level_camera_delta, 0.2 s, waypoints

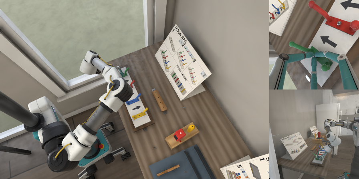R -195 1126 653, 60 77 24, -71 64 -29, 4, tips 0 -8 199, 7 4 200, -8 4 199. Base. Camera 1176, -8 90 42, 100 9 0

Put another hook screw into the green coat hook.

R500505500500500500496t500504499i496496498m503497499
